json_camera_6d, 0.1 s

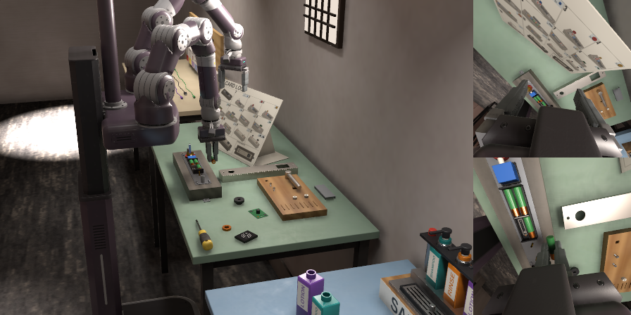R -91 1 2202, 2 93 37, 97 -11 23, 13. L -14 -287 2372, 0 93 37, 88 18 -44, 94. Base. Camera 938, 0 -93 -38
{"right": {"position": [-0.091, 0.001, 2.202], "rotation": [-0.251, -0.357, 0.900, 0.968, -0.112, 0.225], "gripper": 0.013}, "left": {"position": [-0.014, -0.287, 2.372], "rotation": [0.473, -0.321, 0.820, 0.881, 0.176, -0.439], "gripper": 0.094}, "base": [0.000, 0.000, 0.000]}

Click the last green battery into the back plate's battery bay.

{"right": {"position": [-0.131, -0.012, 2.222], "rotation": [-0.252, -0.363, 0.897, 0.968, -0.105, 0.230], "gripper": 0.000}, "left": {"position": [-0.014, -0.287, 2.372], "rotation": [0.473, -0.321, 0.820, 0.881, 0.175, -0.439], "gripper": 0.094}, "base": [0.000, 0.000, 0.000]}
